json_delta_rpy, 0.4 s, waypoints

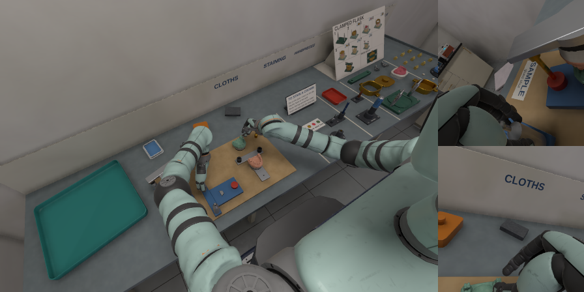R 550 -115 105, 25 40 -88, 86 -52 0, 5, tips 13 27 104, 13 52 105, 6 37 62. L 443 156 73, -1 0 -100, 86 -50 0, 22, tips 17 -21 104, 20 -55 105, 4 -56 105. Base. Camera 63 234 827, 54 -24 -80, -50 -86 -8

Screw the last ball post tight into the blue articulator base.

{"right": {"position": {"x": -0.1, "y": 0.2, "z": 0.1}, "rotation": {"roll": -0.1, "pitch": 0.0, "yaw": 0.0}, "thumb": {"thumb_x": -0.4, "thumb_y": 0.1, "thumb_z": 0.0}, "index": {"index_x": 0.1, "index_y": 0.5, "index_z": 0.2}, "middle": {"middle_x": 0.0, "middle_y": 0.0, "middle_z": 0.1}}, "left": {"position": {"x": -0.5, "y": -0.2, "z": -0.5}, "rotation": {"roll": -3.4, "pitch": -4.4, "yaw": 9.7}, "grip": 0.34, "thumb": {"thumb_x": -3.7, "thumb_y": 1.4, "thumb_z": 0.0}, "index": {"index_x": 0.0, "index_y": -3.4, "index_z": 0.0}, "middle": {"middle_x": 0.5, "middle_y": -2.7, "middle_z": 0.0}}, "base": {"forward": 0.2, "left": 0.2, "turn_left": 0.0}}
